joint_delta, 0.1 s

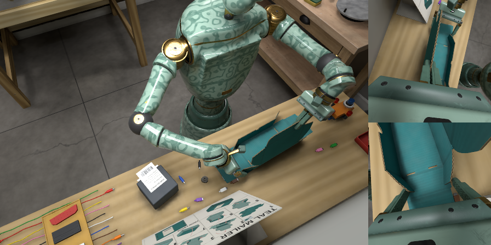R joints 77 53 -78 98 122 -71 -33, 506 -171 30, 4 58 -81, 100 -2 3, 110. L joints 84 21 -49 89 124 -117 15, 538 37 221, 7 -52 -85, -100 -8 -4, 2. Torso joints 300. Base. Camera 814 -539 1027, -49 22 -84, 44 90 -2

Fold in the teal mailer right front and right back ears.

R509481495490520463484501 L498500498496503497498498 B500500500
